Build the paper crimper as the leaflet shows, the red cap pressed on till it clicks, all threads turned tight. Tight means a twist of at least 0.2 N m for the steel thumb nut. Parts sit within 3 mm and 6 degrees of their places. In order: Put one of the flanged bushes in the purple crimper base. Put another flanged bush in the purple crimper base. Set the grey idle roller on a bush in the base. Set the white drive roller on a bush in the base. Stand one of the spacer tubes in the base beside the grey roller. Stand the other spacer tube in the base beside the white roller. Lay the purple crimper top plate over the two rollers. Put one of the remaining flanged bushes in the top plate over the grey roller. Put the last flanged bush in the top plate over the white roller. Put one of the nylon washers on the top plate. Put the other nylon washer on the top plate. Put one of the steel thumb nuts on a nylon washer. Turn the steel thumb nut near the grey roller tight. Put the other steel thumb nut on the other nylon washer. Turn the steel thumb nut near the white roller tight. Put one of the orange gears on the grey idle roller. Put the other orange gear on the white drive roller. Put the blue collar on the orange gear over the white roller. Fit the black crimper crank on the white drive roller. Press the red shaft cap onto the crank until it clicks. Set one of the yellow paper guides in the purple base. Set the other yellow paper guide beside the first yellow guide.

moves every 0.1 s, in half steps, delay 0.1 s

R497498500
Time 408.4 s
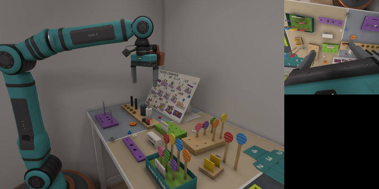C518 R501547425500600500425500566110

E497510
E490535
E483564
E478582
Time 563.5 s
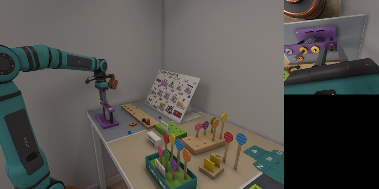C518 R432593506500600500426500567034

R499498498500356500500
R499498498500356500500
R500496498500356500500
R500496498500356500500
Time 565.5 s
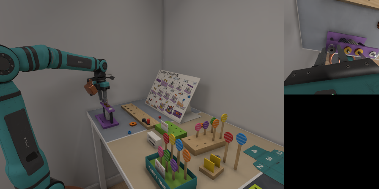C518 R432593506500600500579500439034

R499498498500524500500
R500498497500552500500
R499498498500586500500
R499498499500616500500
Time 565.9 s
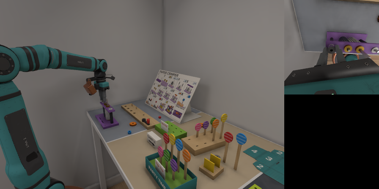C518 R432593506500600500567500426025

R498498499500632500492
R499498497500640500500
R499498497500642500500
R498498498500644500500
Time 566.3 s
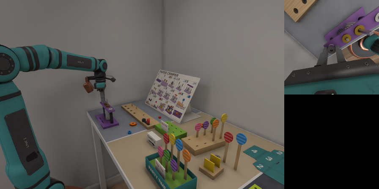C518 R432593506500600500490500400025

R498498498500644500500
R499498498500644500500
R499498498500642500500
R499498498500642500500
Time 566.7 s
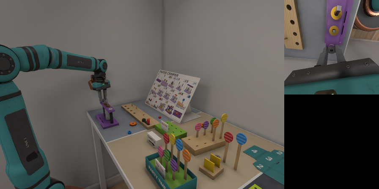C518 R432593506500600500421500439025

R498498499500644500500
R499498497500644500500
R499498498500644500500
R498498498502644500500
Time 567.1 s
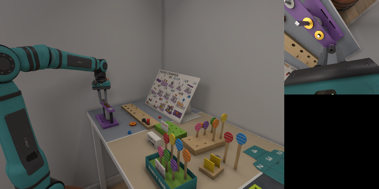C518 R432593506500600500401500516025

R500498498502644500500
R499498498500642500500
R499498498500642500500
R499498499500642500500
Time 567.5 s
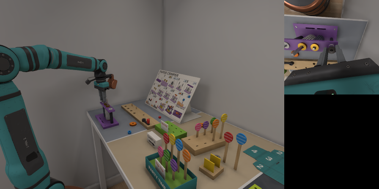C518 R432593506500600500436500577025

R498498499500644500500
R499498497500644500500
R498498498500644500500
R498498498500644500500
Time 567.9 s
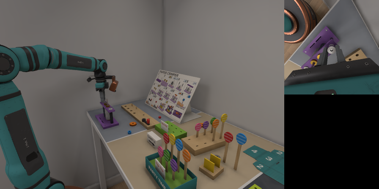C518 R432593506500600500522500597025

R500498498500644500500
R499498498500642500500
R499498498500642500500
R499498499500642500500
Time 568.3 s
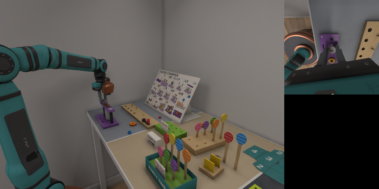C518 R432593506500600500586500551025

R498498499500626500500
R499498497500596500500
R498498498500560500500
hold
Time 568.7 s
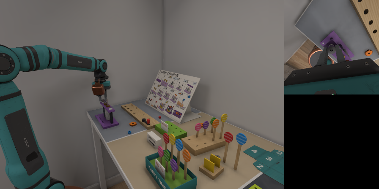C518 R432593506500600500600500493025

R498498498500512500500
hold
hold
hold
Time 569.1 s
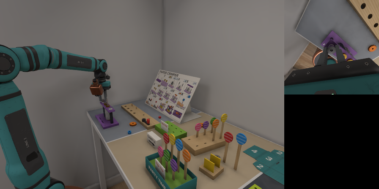C518 R432593506500600500599500487025

R500498498500476500510
R500498498500448500509
R500498498500410500500
R500498498500384500500
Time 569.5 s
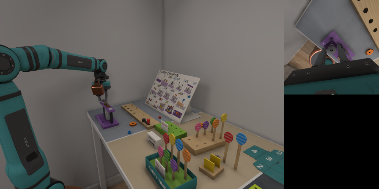C518 R432593506500600500599500511034

R498498498500366500500
R499498498500360500500
R498496499500358500500
R498496499500356500500
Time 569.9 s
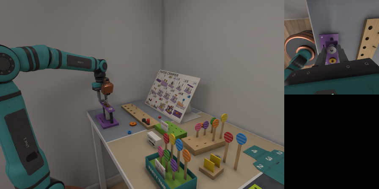C518 R432593506500600500564500577034

R499498498500356500500
R499498498500356500500
R499498498500356500500
R500498498500356500500
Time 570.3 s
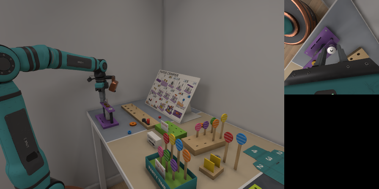C518 R432593506500600500487500599034

R500498498500358500500
R501498498502358501500
R499498497502358501500
R500498497500356500500
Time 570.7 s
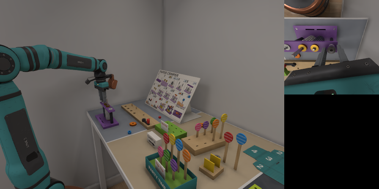C518 R432593506500600500419500558034

R499498498500356500500
R499498498500356500500
R500498498500356500500
R500498498500358500500
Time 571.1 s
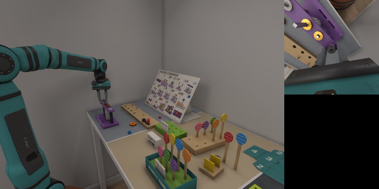C518 R432593506500600500402500480034

R500498498500358500500
R501498498500358500500
R499496497500356500500
R499496499500356500500
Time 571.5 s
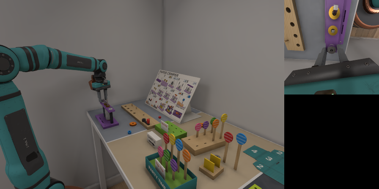C518 R432593506500600500447501415034

R499498498498356501500
R499498498498356501500
R500498498498356500500
R500498498500358500500
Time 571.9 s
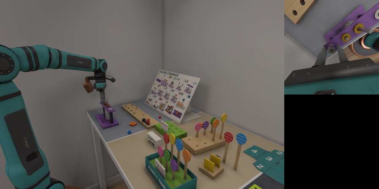C518 R432593506500600500516500401034

R499498498500376500500
R499498497500404500500
R498498499500440500500
R499498499500470500500
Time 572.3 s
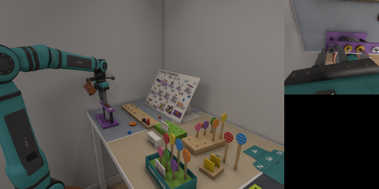C518 R432593506500600500576500435034

hold
hold
hold
R500498497500504500484
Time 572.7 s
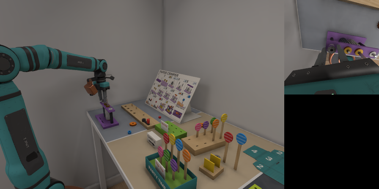C518 R432593506500600500579500439034

R500498497500524500500
R499498498500552500500
R499498498500588500500
R499498499500616500491
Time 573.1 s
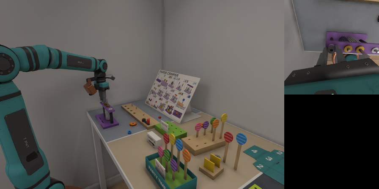C518 R432593506500600500562500422026

R498498499500634500500
R501498498500642500500
R501498498500646500500
R500498498500646500500
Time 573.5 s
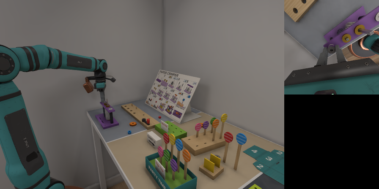C518 R432593506500600500489500401026

R500498498500646500500
R499498498500646500500
R499498498500646500500
R500498497500646500500
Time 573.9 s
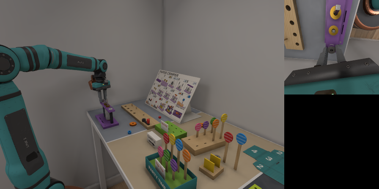C518 R432593506500600500426500433026

R500498497500646500500
R499498497500646500500
R498498498500646500500
R498498498500646500500
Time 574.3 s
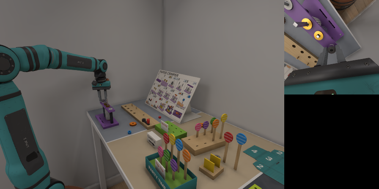C518 R432593506500600500400500510026

R499498496500646500500
R498498496500646500500
R498498497500646500500
R497498497500646500500
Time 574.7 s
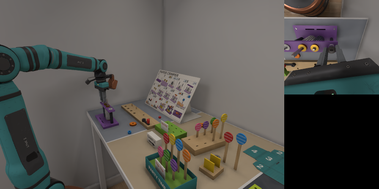C518 R432593506500600500440500580026

R499498497500646500500
R499498497500646500500
R498498498500646500500
R498498498500644500500
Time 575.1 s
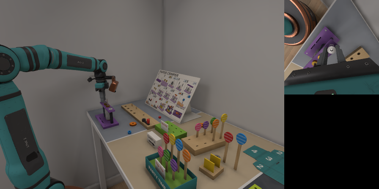C518 R432593506500600500529500596026

R498498499500644500500
R497498499500646500500
R499498498500646500500
R498498499500642500500
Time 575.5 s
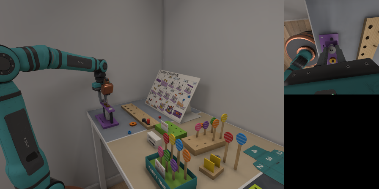C518 R432593506500600500585500553026

R498498499500616500500
R498498500500584500500
R498498500500546500500
R498498500500522500500
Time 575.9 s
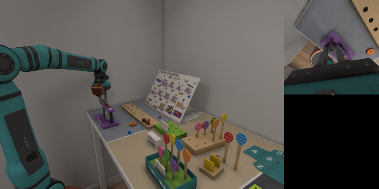C518 R432593506500600500600500492026

hold
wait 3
R500498498500500500500
hold
hold
